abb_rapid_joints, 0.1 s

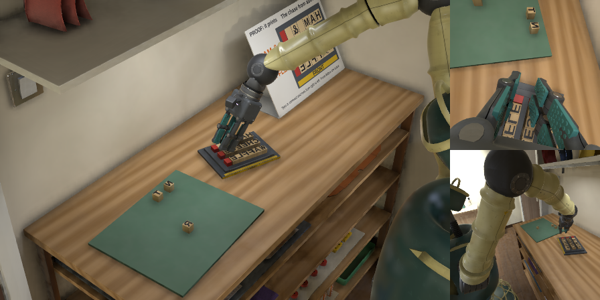R joints 159 23 12 112 1 -34 118, 720 -169 100, 25 44 -86, 87 -49 1, 26. Torso joints 367. Base. Camera -11 1078 1150, 41 -69 -60, -86 -51 0
MoveAbsJ [158.8,22.6,12.1,111.7,1.4,-34.1,118.0], vmax, fine, tool0;
g_MoveTo 26.2;
Set_torso [366.9];
Set_base [0.0,0.0,0.0];

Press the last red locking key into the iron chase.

MoveAbsJ [159.6,22.7,11.7,111.2,1.5,-35.5,117.9], vmax, fine, tool0;
Set_base [-0.1,0.1,0.0];
